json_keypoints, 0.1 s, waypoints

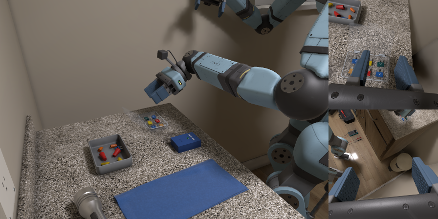R 519 -60 317, -7 73 -68, 87 38 32, 94. L 603 364 90, 62 61 -50, 70 -71 0, 46. Camera 279 1070 407, 34 -84 -43, -93 -36 -3
{"right": {"points": [526.7, -147.8, 398.2, 469.1, -81.5, 298.5, 568.3, -38.6, 334.8]}, "left": {"points": [529.2, 291.3, 150.4, 626.2, 340.4, 89.9, 580.0, 387.4, 89.9]}}

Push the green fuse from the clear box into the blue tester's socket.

{"right": {"points": [526.7, -147.5, 398.2, 469.0, -81.2, 298.5, 568.2, -38.4, 334.8]}, "left": {"points": [531.9, 292.3, 130.7, 629.8, 341.7, 71.9, 583.9, 388.8, 71.9]}}
